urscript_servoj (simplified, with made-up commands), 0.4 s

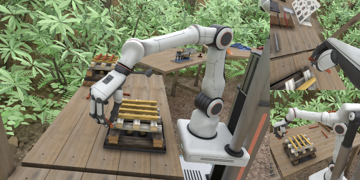R joints -25 1 101 2 51 -38, 555 295 167, -3 -1 -100, 75 66 -2, 10, tips 22 51 176, 33 82 177, 9 82 178, -14 61 79, -31 59 72. Torso joints 339. Base. Camera 443 921 600, 2 -91 -42, -100 -5 6
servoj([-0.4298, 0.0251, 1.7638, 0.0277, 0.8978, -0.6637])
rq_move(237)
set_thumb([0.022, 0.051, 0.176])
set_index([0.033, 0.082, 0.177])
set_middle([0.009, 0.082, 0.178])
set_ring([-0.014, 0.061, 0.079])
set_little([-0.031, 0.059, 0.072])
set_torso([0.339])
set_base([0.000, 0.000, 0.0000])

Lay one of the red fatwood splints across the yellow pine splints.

servoj([-0.5392, -0.1509, 1.8758, -0.3283, 0.9395, -0.1006])
rq_move(255)
set_thumb([0.022, 0.058, 0.174])
set_index([0.033, 0.079, 0.176])
set_middle([0.008, 0.079, 0.177])
set_ring([-0.014, 0.062, 0.079])
